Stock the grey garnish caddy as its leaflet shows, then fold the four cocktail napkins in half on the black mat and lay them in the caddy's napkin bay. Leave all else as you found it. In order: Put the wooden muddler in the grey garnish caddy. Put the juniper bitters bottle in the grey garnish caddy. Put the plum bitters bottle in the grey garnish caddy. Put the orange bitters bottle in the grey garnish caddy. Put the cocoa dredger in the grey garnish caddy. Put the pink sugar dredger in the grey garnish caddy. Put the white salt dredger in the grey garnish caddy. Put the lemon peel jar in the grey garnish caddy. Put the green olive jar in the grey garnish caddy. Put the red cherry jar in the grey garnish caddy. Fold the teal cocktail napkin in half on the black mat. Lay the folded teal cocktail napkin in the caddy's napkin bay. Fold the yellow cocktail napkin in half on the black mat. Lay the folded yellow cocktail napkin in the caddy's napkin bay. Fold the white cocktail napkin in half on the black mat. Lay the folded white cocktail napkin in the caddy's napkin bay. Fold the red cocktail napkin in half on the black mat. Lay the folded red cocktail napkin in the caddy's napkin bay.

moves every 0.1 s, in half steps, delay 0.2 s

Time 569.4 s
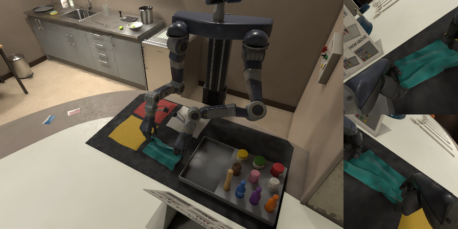C543 R464739457515599503453510412028t515517624i515575626m506543574r490540566l478539559e499711544 L503739432494599515550490586026t515482624i515425625m506456574r490460566l479461559e598682450

R482502464495500503500i499503500m500500501r500500501 L478502463495500503500t500501500i500498500m500500501r500500501
R487504471495500503500l500500501 L482502468495500505500i500498500
R490506480496500501500 L484504475493500503500
R494508489496500501500 L491506482
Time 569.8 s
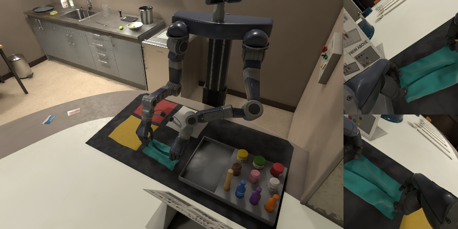C543 R460739449513599500452506412022t515520624i516572625m506543574r490540566l479539559e495710541 L498739424492599511550494586020t515478624i516428625m506457573r490460565l479461559e594680449

R497510493 L496510489498500502500
R499512496 L499514496
R500514498 L500516500
R502514500 L500516500
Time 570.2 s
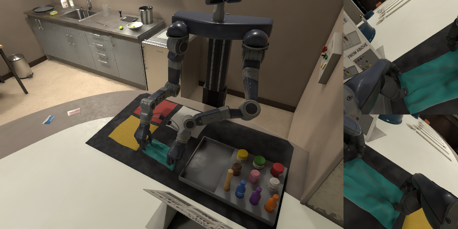C543 R459742445512599497452503412025t515519624i515575625m506543574r490540566l478539560e494710539 L495741419491599509550497586024t515481624i515426625m506457574r490460566l479461560e592680449

R502514502 L502514502
R502512502 L502512502
R502508502 L502508502
R502504502 L502506500
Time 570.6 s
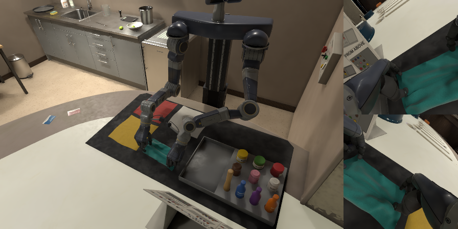C543 R458745445512599497452503412025t515519624i515575625m506543574r490540566l478539560e494710540 L495745418491599509550497586025t515481624i515426625m506457574r490460566l479461560e591681450

R502504502 L502504500
L502502502
hold
Ri500499500
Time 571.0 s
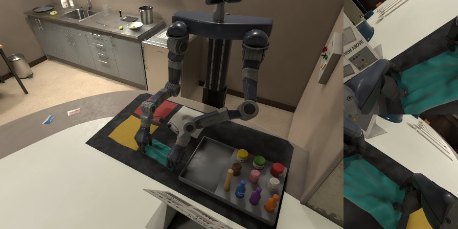C543 R458746445512599497452503412025t515519624i515575625m506543574r490540566l478539560e494710540 L495746418491599508550497586024t515481624i515426625m506457574r490460566l479461560e590682450

Li499500500
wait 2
R502504502
L504502501
L504504501
Ri500500501
Li500500501
hold
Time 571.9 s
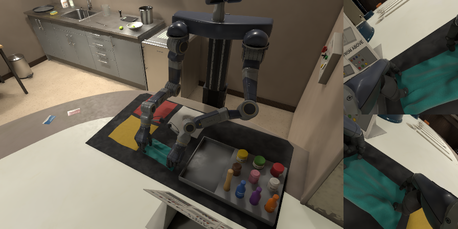C543 R458746445512599496452502412025t515519624i515574626m506543574r490540566l478539560e494710540 L495746419490599508551498586024t515481624i515426626m506457574r490460566l479461560e590682451

R502506502i499500500
hold
L502504500
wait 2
Li500499499
hold
Rt500505500i500494500 Lt500496501i500506500
Lt500496500i500504500
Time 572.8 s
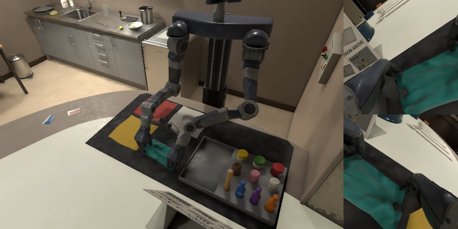C543 R458746444512599496452502412025t515519624i515574626m506543574r490540566l478539560e494710540 L495746418490599508550498586024t515481624i515426625m506457574r490460566l479461560e590682451

Rt500505500i500494500 L504502503t500495500i500504500
R503506505t500505500i500492500 Lt500495500i500506500
Ri500492499
Rt500504500i500497499 Lt500496500
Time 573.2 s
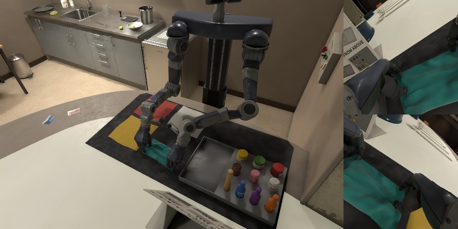C543 R458746444512599496452502412018t515524624i515571626m506543574r490540566l478539560e494710540 L495746418490599508550498586019t515476624i515428626m506457574r490460566l479461560e590682451

Rt500504500i500497499 L503504505t500496500i500502499
R505504505t500504500 Lt500496500
R503504505t500504500i500498500 Lt500496500
R503506505t500504500 Lt500496500i500501500
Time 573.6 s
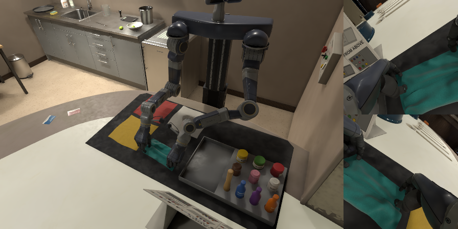C543 R458746444512599496452502412013t515529625i515571626m506543574r490540566l478539560e494710540 L495746418490599508550498586013t515471624i515428626m506457574r490460566l479461560e591682451

Rt500504500 L503504505t500496500
Rt500504500 Lt500496500i500501500
Rt500504500 L504506503t500496500
Rt499504500i500497499 Lt500496500
